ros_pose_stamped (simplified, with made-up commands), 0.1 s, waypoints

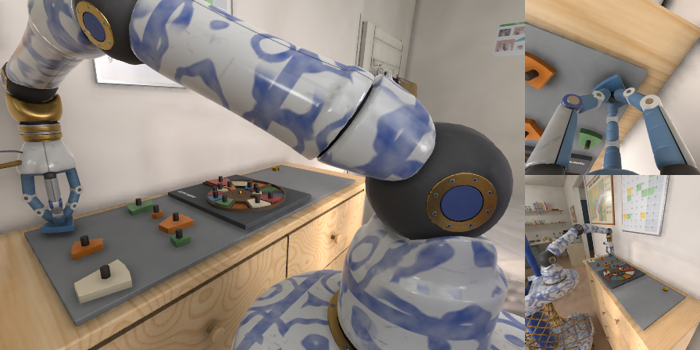R 646 178 44, 0 0 -100, 99 -17 0, 7, tips 0 -12 146, 9 6 146, -10 6 146. Base. Camera 25 283 266, 63 -73 -27, -76 -65 2
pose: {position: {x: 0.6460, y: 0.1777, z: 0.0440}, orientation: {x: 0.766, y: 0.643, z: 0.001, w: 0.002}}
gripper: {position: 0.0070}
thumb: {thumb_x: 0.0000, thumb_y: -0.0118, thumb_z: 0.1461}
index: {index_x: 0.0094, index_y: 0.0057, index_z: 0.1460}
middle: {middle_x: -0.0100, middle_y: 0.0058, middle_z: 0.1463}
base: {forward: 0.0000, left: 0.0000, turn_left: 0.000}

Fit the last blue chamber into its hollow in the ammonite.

pose: {position: {x: 0.6388, y: 0.1718, z: 0.0592}, orientation: {x: 0.765, y: 0.644, z: 0.001, w: -0.002}}
gripper: {position: 0.0000}
thumb: {thumb_x: 0.0000, thumb_y: -0.0037, thumb_z: 0.1417}
index: {index_x: 0.0002, index_y: 0.0001, index_z: 0.1404}
middle: {middle_x: 0.0001, middle_y: -0.0006, middle_z: 0.1405}
base: {forward: 0.0001, left: 0.0003, turn_left: 0.000}
